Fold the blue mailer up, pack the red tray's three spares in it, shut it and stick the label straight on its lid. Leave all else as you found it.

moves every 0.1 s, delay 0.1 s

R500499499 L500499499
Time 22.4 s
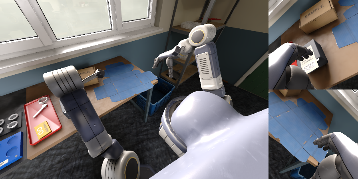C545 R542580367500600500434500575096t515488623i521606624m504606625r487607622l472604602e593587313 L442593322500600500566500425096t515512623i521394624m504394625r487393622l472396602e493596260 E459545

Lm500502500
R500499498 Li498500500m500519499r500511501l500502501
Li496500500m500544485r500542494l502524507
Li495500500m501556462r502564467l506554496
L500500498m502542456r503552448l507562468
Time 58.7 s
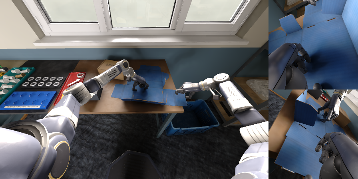C549 R584638353476597506406475522036t515511610i516580611m506544574r490540567l479539560e614590273 L513643368504598480402500483033t516486608i515420610m506456574r490460566l479461560e436591318 E510550

R487483502501499505500t501506497
R485485503501500505500t501506497
R483486503501500505500
R480488503500499505500t501505499e499499501 Li498497503
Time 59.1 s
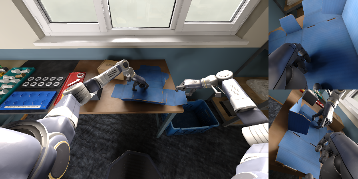C549 R580630354470595508408469522033t516514607i516580611m506544574r490540567l479539560e615590273 L513643368504598480402500483033t516486608i515420610m506456574r490460566l479461560e436591318 E510550

R479491503500499504500t500504500
R481496503
R485499502500500502500
R496498501t500501501
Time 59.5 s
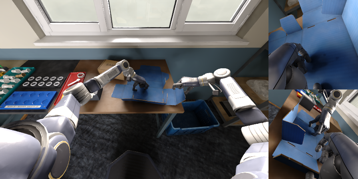C549 R574628354467594507408467521031t516516608i516580611m506544574r490540567l479539560e615590273 L514643368505598480401501483033t516486608i515419610m506456574r490460566l479461560e436591318 E510550

R506499499500500499500t500500501
R516502498500500497500
R523504497499500496500t500500501
R523506498499500496500t500499501
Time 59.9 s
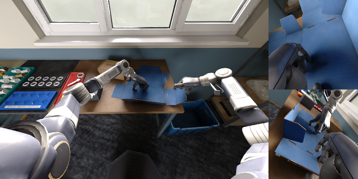C549 R580628354470595507407470521032t516515609i516580611m506544574r490540567l479539560e616589273 L514643368505598480402501483033t516486608i515419610m506456574r490460566l479461560e436591318 E510550

R519509498499500496500 Lt501499503
R512513499499500497500e501497501
R507516499499500498500t500499500
R504517500499500498500
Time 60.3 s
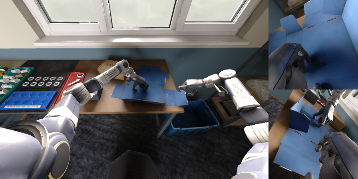C549 R587634353475597506406474522033t515514610i516580611m506544574r490540567l479539560e616588273 L514643368505598480402501483033t516486608i515420610m506456574r490460566l479461560e436591318 E510550

R501516501t500499500
R498514501
R495512501500500501500
R492509501501500503500
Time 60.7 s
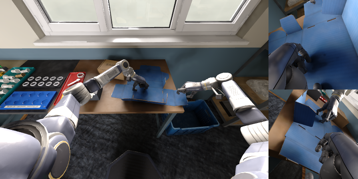C549 R586639353475597505406474522033t515514610i516580611m506544574r490540567l479539560e614590274 L514643368505598480402501483033t516486608i515420610m506456574r490460566l479461560e436591318 E510550

R489504502501500504500
R486499502501500505500
R486494503501500505500
R488486502501500505500
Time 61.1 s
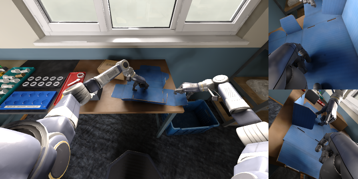C549 R581639354468595507408468521033t515514610i516580611m506544574r490540567l479539560e613593274 L514643368505598480402501483033t516486608i515420610m506456574r490460566l479461560e436591318 E510550

R490477502501500504500e504495498
R491473502501500504500e505493498
R490473502501500504500e504494499
R487474502501500503500e502496499
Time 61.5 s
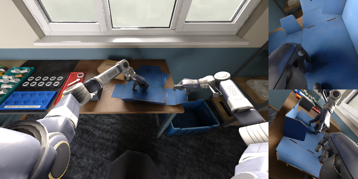C549 R576628354462592508410462521034t515513610i516580611m506544574r490540567l479539560e614591273 L514643368505598480402501483033t516486608i515420610m506456574r490460566l479461560e436591318 E510550

R485476502501500503500t500500499e501497501 Lt501499503i499497502
R483477503501500504500e501496502
R481478504501500504500
R479481504500500503500
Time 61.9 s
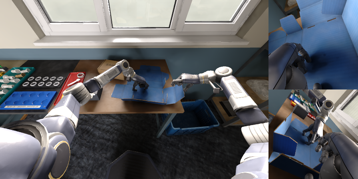C549 R569618355458590510412457520034t516513609i516580611m506544574r490540567l479539560e615589273 L514643368505598480402501483033t516486609i515420610m506456574r490460566l479461560e436591318 E510550

R477483504500500503500
R475486504501500503500
R473488504
R472491505e496498507
